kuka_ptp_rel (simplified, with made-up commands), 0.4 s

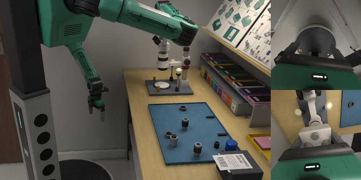R joints 66 32 -70 96 67 -100 96, 608 -152 1072, 2 -5 -100, -61 -79 3, 94. L joints 38 18 -115 88 32 -60 99, 269 46 652, 0 0 -100, 0 -100 0, 110. Torso joints 811. Base. Camera -518 -1132 1494, 62 66 -43, 73 -68 2

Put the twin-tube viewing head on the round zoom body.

R: PTP_REL {A1 -0.80, A2 -0.03, A3 -0.31, A4 -0.27, A5 -0.75, A6 0.80, A7 -0.17}
R: GRIP(83.8)
